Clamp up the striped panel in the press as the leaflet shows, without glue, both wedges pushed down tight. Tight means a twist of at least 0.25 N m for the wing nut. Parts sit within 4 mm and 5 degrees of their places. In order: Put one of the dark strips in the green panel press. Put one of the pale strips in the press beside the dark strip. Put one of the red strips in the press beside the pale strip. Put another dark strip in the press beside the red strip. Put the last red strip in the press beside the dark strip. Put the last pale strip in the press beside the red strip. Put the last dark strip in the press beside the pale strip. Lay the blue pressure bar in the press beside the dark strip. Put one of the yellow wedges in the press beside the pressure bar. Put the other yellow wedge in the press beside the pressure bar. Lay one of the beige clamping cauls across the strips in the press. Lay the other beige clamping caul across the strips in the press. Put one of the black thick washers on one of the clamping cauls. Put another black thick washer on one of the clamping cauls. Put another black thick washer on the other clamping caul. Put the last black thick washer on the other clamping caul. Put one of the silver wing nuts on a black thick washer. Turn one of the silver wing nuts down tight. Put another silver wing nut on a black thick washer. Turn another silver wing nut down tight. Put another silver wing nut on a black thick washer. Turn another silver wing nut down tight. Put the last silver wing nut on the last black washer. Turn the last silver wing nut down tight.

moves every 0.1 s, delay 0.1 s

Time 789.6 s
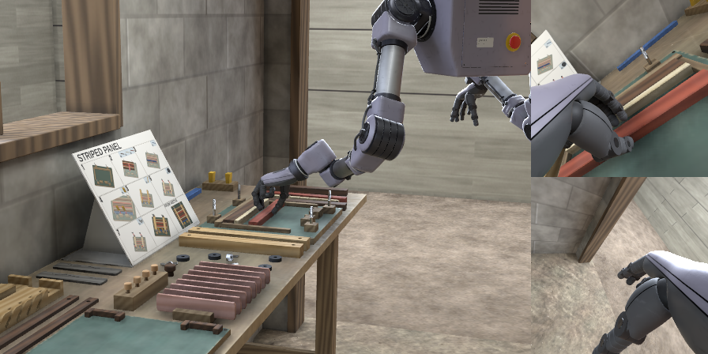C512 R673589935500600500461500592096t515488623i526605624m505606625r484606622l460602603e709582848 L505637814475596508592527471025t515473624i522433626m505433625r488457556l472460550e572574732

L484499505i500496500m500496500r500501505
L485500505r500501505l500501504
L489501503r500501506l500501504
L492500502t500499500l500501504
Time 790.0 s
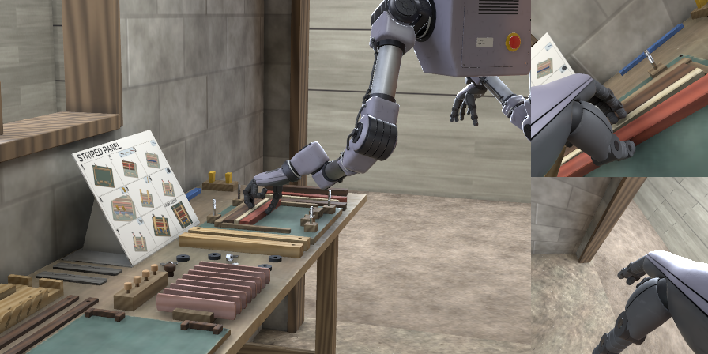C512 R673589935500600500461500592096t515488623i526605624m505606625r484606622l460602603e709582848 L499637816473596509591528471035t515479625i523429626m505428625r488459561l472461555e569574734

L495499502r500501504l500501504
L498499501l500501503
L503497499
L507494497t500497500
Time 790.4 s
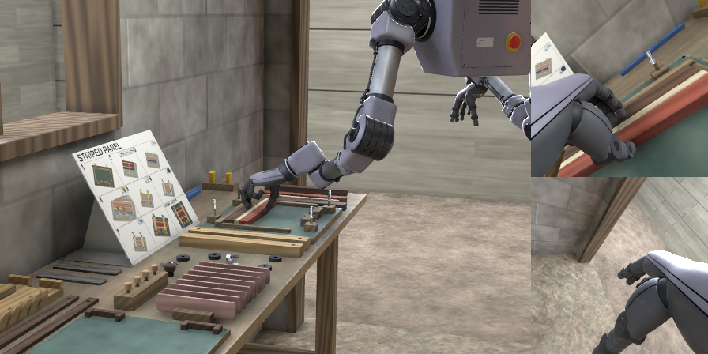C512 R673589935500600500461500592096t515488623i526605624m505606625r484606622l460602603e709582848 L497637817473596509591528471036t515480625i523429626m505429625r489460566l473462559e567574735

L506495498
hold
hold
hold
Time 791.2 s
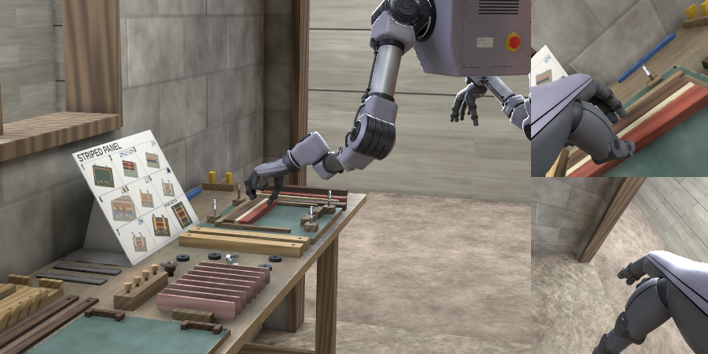C512 R673589935500600500461500592096t515488623i526605624m505606625r484606622l460602603e709582848 L501630821475596509589527463035t515478625i523428626m505428625r489460566l473462560e567573733

L520497551497523497500
L520497553497523497500
L520497554497524496500
L520497554497525496500
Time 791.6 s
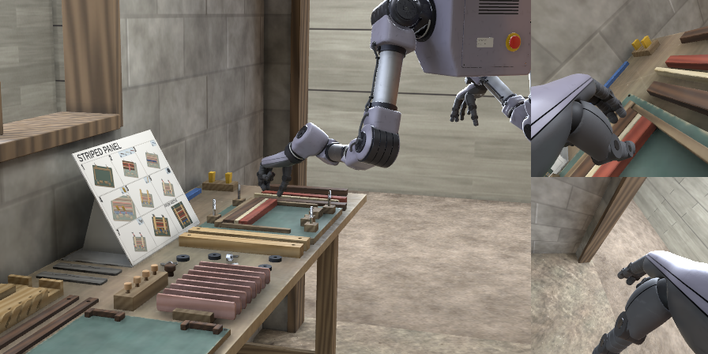C512 R673589935500600500462500592096t515488623i526605624m505606625r484606622l460602603e709582848 L510629843483598512572521434036t515479625i523428626m505428625r489460566l473462560e572581746

L519497553497524497500
L520498554497524497500
L521500555496525497500
L521501555496525498500
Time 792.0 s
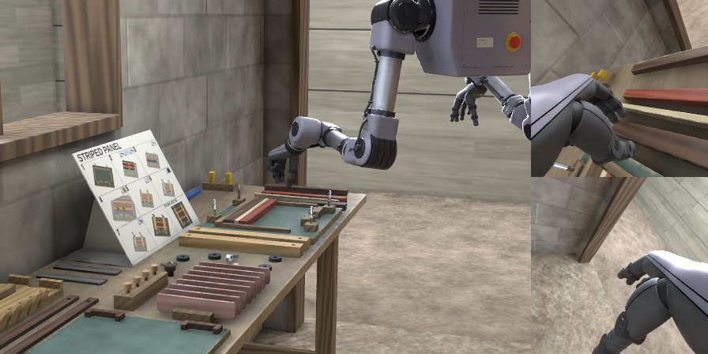C512 R673589935500600500462500592096t515488623i526605624m505606625r484606622l460602603e709582848 L519628867492599512544514412036t515479625i523428626m505428625r489460566l473462560e574587766

L520501554496524498500
L520502554495524498500
L520502553495524499500
L520502552496524500500
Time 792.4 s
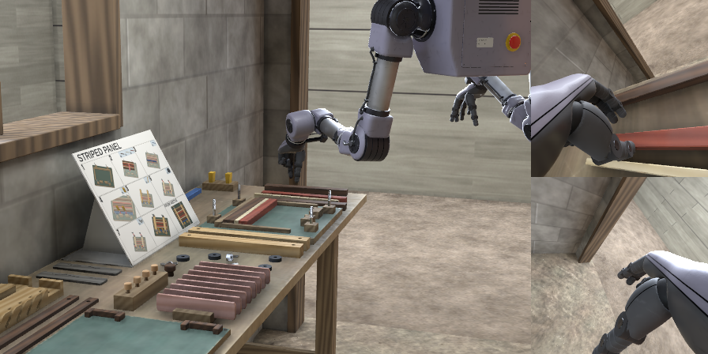C512 R673589935500600500462500592096t515488623i526605624m505606625r484606622l460602603e709582848 L528629891498600507510507401036t515479625i523428626m505428625r489460566l473462560e573587792

L519502548496522500500
L516502541496518499500
L511503529498513499500
L508504520499509500500
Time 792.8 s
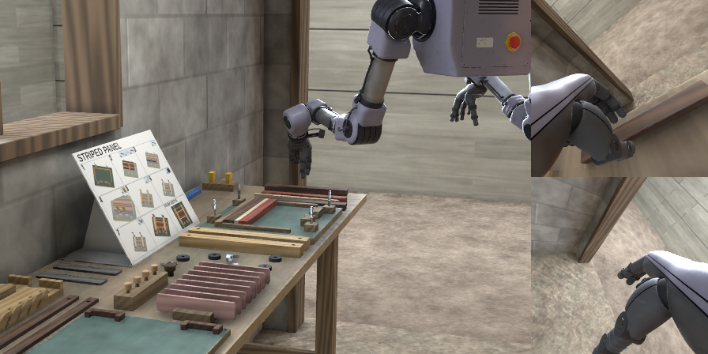C512 R673589935500600500462500592096t515488623i526605624m505606625r484606622l460602603e709582848 L536630910500600501479501402036t515479625i523428626m505428625r489460566l473462560e571579816

L504503510499505500500
L502501503
hold
hold
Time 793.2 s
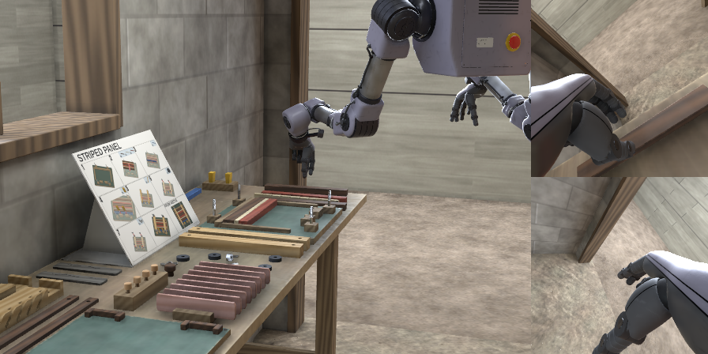C512 R673589935500600500461500592096t515488623i526605624m505606625r484606622l460602603e709582848 L538631914500600500473500404036t515479625i523428626m505428625r489460566l473462560e570575823

L499509500500499500500
L498518500
L499522499
L499521499501499500500
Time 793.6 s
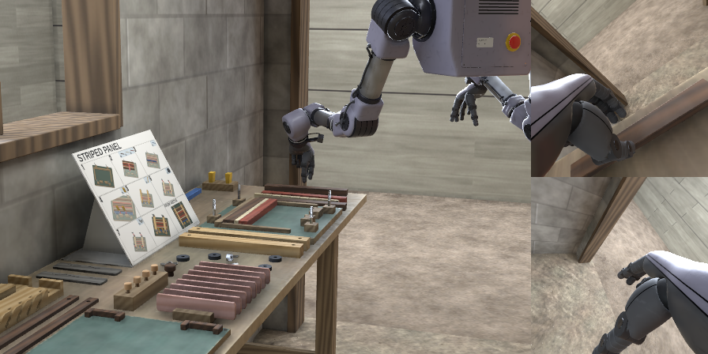C512 R673589935500600500461500592096t515488623i526605624m505606625r484606622l460602603e709582848 L538636914500600500473500404036t515479625i523428626m505428625r489460566l473462560e569575823

L500518500
L500513500
L500507500
hold
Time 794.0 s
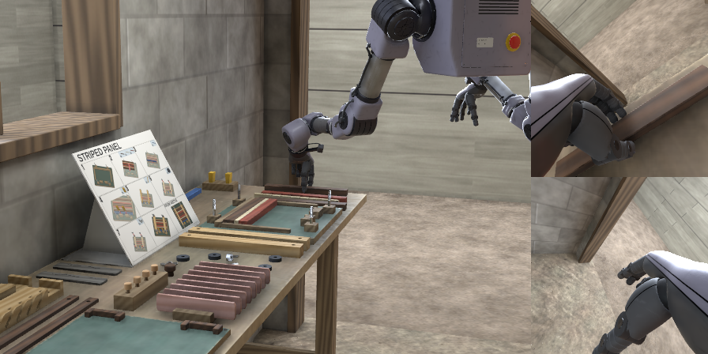C512 R673589935500600500461500592096t515488623i526605624m505606625r484606622l460602603e709582848 L538643914500600501474501403036t515479625i523428626m505428625r489460566l473462560e569574824

L500500500
hold
hold
hold
L500500501
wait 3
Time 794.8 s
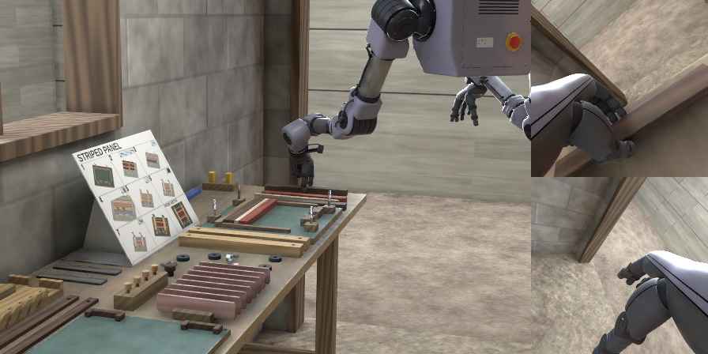C512 R673589935500600500461500592096t515488623i526605624m505606625r484606622l460602603e709582848 L537643914500600501474501403036t515479625i523428626m505428625r489460566l473462560e568574824

Lt500497500i500503500m500502500
Lt500494500i499506500m500505500
Lt500494500i499506500m500505500
Lt500497500i499507500m500505500
Lt501493499i500505499m500503499
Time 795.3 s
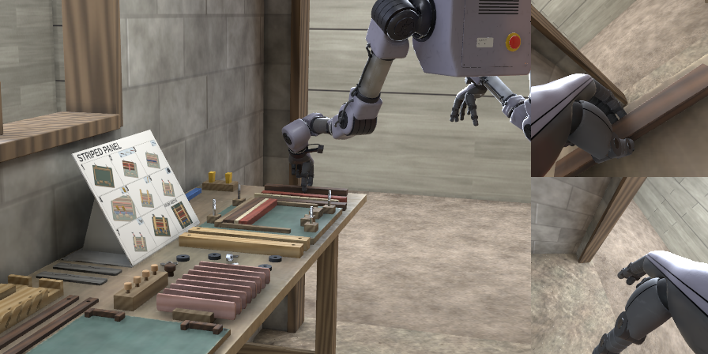C512 R673589935500600500461500592096t515488623i526605624m505606625r484606622l460602603e709582848 L537643914500600501474501403029t515476625i522433626m505432626r489460566l473462560e568574824

Lt502479494i499511497m500509497r500500498l500500498
Lt504466487i499516494m500514494r500500497
Lt504462484i499519493m500516492l500500497
L500497500t504462484i498520493m500518492r500500497
L500485500t504464485i498521493r500500497l500500498
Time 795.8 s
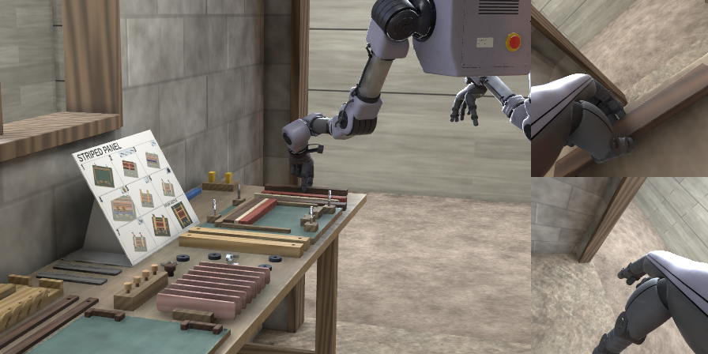C512 R673589935500600500461500592096t515488623i526605624m505606625r484606622l460602603e709582848 L538643914500600501474501403026t514473624i522433626m505432625r489460563l473462557e568574824

L499472499t505464485l500500498
L496465489500495501500r500500497l500500498
L494468476499489500500
L491481459499483500500r500499497l500499498
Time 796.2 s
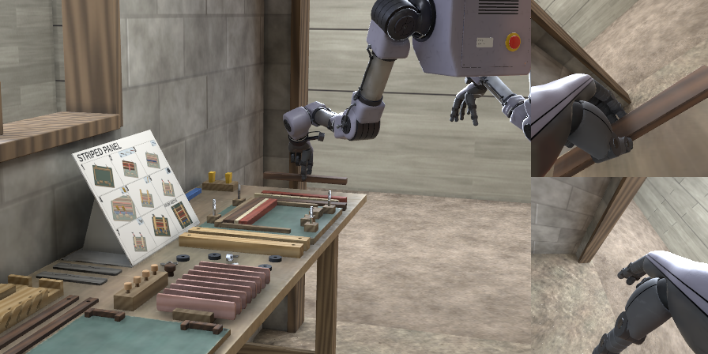C512 R673589935500600500461500592096t515488623i526605624m505606625r484606622l460602603e709582848 L536631911499600501479501402026t514474624i522433626m505433625r489460560l473462555e570577820

L487492449500478500500
L486498444500477500500
L486498444500477501500r500499499l500499498
L485498444499476501500
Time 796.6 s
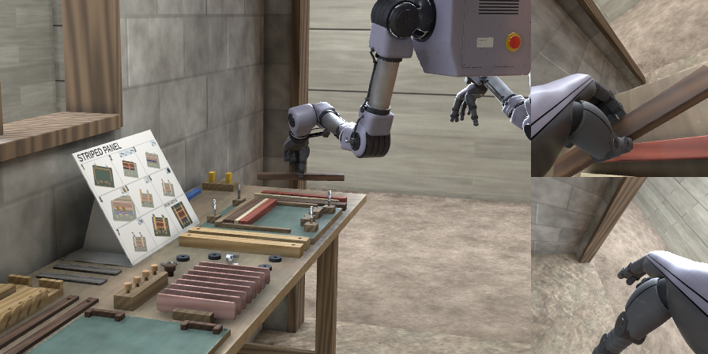C512 R673589935500600500461500592096t515488623i526605624m505606625r484606622l460602603e709582848 L531627889499600501511501401026t514474624i522433626m505433625r488459557l473461553e575586799

L485498444499475500500
L485499445500476501500t506463485r500499499l500499499
L485500444500476501500
L486501444499476501500
